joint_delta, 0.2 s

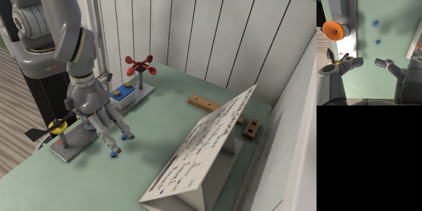R joints -14 16 -17 125 -4 46 -38, 482 -5 148, 0 0 -100, 95 32 0, 28, tips 0 -27 157, 30 121 161, 0 25 160, -30 122 160. Torso joints 758. Base. Camera 954 -140 665, -57 47 -68, 61 79 4

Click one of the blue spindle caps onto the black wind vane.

R493573522465538457522499t500500500i500504496m500500500r500503497 B500500500
